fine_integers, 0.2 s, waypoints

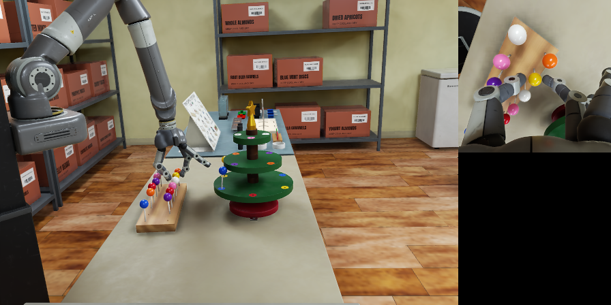R 481 -37 96, 6 -2 -100, 97 -22 7, 32, tips 0 -29 176, 30 124 157, 0 26 179, -30 122 159. Base. Camera -308 -1205 580, 65 71 -28, 73 -68 -4
48101,-3695,9574,24133,19273,633,3196,0,-2932,17601,3034,12428,15711,0,2595,17866,-3034,12212,15935,0,0,0

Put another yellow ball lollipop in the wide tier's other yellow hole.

48076,-3743,9196,24129,19254,672,2245,0,-2432,17601,3034,12418,15710,0,1995,17866,-3034,12534,15629,-11,0,3
